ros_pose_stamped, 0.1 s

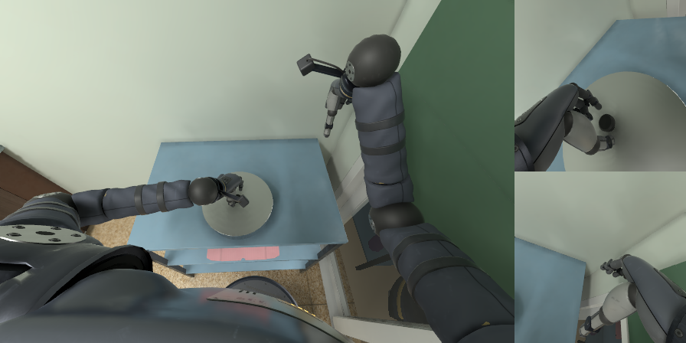R 573 -53 373, 0 0 -100, 100 0 0, 96, tips 15 -12 123, 21 106 124, 4 106 125, -13 107 122, -28 104 102. L 413 180 93, -1 -7 -100, -100 8 0, 33, tips 15 -14 125, 15 -80 126, 6 -43 73, -9 -40 65, -21 -39 59. Base. Camera 119 20 719, 55 15 -82, 27 -96 0
right_pose: {position: {x: 0.5731, y: -0.0534, z: 0.3732}, orientation: {x: 0.707, y: 0.707, z: 0.000, w: 0.000}}
right_gripper: {position: 0.0960}
right_thumb: {thumb_x: 0.0149, thumb_y: -0.0120, thumb_z: 0.1231}
right_index: {index_x: 0.0211, index_y: 0.1057, index_z: 0.1242}
right_middle: {middle_x: 0.0039, middle_y: 0.1063, middle_z: 0.1253}
right_ring: {ring_x: -0.0125, ring_y: 0.1067, ring_z: 0.1216}
right_little: {little_x: -0.0282, little_y: 0.1044, little_z: 0.1022}
left_pose: {position: {x: 0.4134, y: 0.1802, z: 0.0930}, orientation: {x: 0.677, y: -0.735, z: 0.023, w: 0.026}}
left_gripper: {position: 0.0333}
left_thumb: {thumb_x: 0.0152, thumb_y: -0.0136, thumb_z: 0.1247}
left_index: {index_x: 0.0151, index_y: -0.0804, index_z: 0.1257}
left_middle: {middle_x: 0.0062, middle_y: -0.0434, middle_z: 0.0729}
left_ring: {ring_x: -0.0094, ring_y: -0.0399, ring_z: 0.0650}
left_little: {little_x: -0.0214, little_y: -0.0393, little_z: 0.0588}
base: {forward: 0.0000, left: 0.0000, turn_left: 0.000}

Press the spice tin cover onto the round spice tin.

right_pose: {position: {x: 0.5737, y: -0.0535, z: 0.3724}, orientation: {x: 0.707, y: 0.707, z: 0.000, w: 0.000}}
left_pose: {position: {x: 0.4104, y: 0.1805, z: 0.1259}, orientation: {x: 0.677, y: -0.736, z: 0.023, w: 0.026}}
left_gripper: {position: 0.0443}
left_thumb: {thumb_x: 0.0152, thumb_y: -0.0046, thumb_z: 0.1247}
left_index: {index_x: 0.0151, index_y: -0.0894, index_z: 0.1257}
left_middle: {middle_x: 0.0062, middle_y: -0.0435, middle_z: 0.0745}
left_ring: {ring_x: -0.0104, ring_y: -0.0399, ring_z: 0.0660}
left_little: {little_x: -0.0212, little_y: -0.0394, little_z: 0.0593}
base: {forward: -0.0001, left: 0.0000, turn_left: 0.000}
